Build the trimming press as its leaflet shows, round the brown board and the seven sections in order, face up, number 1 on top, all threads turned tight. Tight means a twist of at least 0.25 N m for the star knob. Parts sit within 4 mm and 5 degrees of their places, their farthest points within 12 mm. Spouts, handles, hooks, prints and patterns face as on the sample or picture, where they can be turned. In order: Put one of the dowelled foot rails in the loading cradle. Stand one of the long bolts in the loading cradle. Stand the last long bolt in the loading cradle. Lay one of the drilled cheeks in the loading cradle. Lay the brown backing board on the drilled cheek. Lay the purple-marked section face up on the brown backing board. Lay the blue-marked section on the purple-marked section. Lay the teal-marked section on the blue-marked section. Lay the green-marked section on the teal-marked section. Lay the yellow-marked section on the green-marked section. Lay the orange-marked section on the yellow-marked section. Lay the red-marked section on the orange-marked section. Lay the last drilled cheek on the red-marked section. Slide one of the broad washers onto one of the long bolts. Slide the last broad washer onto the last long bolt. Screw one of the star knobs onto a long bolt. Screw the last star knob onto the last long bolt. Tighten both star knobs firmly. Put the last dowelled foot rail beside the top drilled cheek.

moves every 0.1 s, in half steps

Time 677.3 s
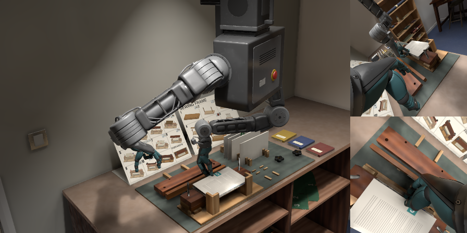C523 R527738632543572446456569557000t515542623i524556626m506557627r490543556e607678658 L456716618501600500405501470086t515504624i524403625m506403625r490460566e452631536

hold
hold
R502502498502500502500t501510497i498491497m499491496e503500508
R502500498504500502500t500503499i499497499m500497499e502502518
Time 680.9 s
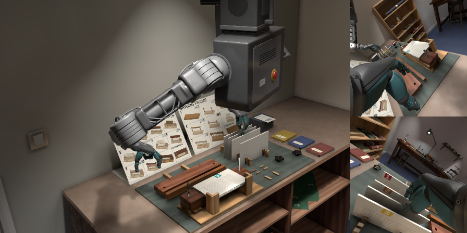C523 R578722723507599488556486419015t515532625i524562626m506562625r490540566e627626738 L456716617501600500405501470086t515504624i524403625m506403625r490460566e452631536

R504504502500492498500
hold
hold
hold
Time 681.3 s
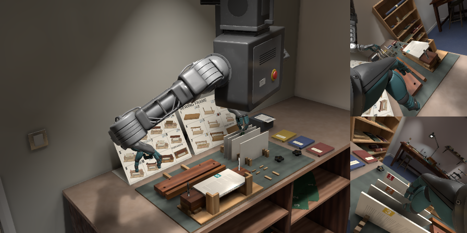C523 R579723724509599488561485422015t515532625i524562626m506562625r490540566e626626738 L456716617501600500405501470086t515504624i524403625m506403625r490460566e452631536

R500514500t500503499i500498499m500499499
R500528500t501509498i499496499m500496499r500500499
R500534498t500504499i500498500m500498500r500501500
R500528498t501508498i499496499m500497499r500501498
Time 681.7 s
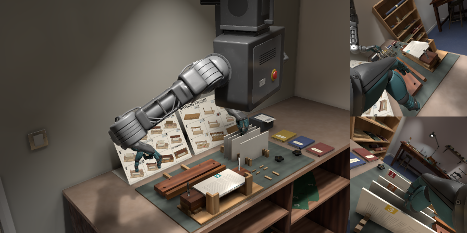C523 R579728724509599488561485422007t515537623i523559625m506559625r490540565e625629737 L456716617501600500405501470086t515504624i524403625m506403625r490460566e452631536

R500516500500498500500t500497501i500501501m500501501r500500501
R500506500i500501500
Rt499495502i501501501m500501501
Rt499498501
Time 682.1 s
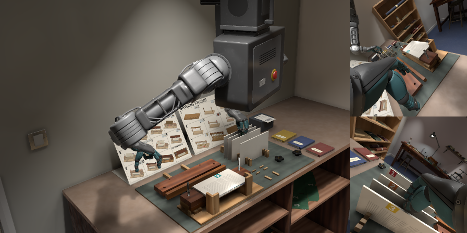C523 R579730724510599488562485423010t515535624i523559625m506560625r490540566e624631737 L456716617501600500405501470086t515504624i524403625m506403625r490460566e452631536

hold
Rt500507500i500494500m500495500
hold
Rt500507500i500493500m500495500
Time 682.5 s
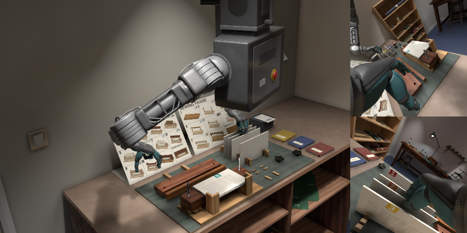C523 R579729724510599488562485423002t515538625i524555626m506556626r490540566e624631737 L456716617501600500405501470086t515504624i524403625m506403625r490460566e452631536

Rt500502499m500494500
Rt501509497i499495498m500497498r500500499
Rt502516494i498493496m499495496r500500497
R500498500t502522492i497492496m499494496
